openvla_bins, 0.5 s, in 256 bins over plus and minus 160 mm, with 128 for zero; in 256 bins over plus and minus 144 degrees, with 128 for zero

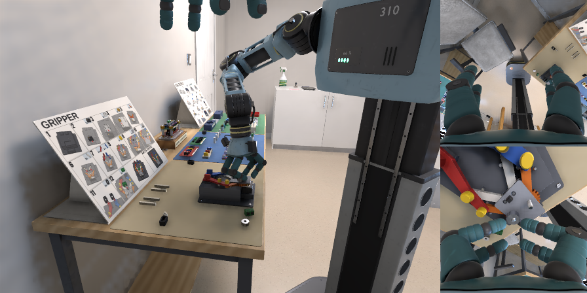R 74 102 737, 11 98 17, 80 -19 57, 18, tips 19 -17 109, 19 17 109, -19 17 109, -19 -17 108. L -17 -141 262, 0 94 33, -50 -29 82, 112, tips 19 66 131, 19 -66 131, -19 -66 131, -19 66 131. Base. Camera 401, 0 -94 -33

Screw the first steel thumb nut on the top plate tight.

131 122 144 129 76 110 41 128 128 128 128 128 128 128 128 128 128 128 128 128 128 128 128 128 128 255 128 128 128 128 128 128 128 128 128 128 128 128 128 128 128
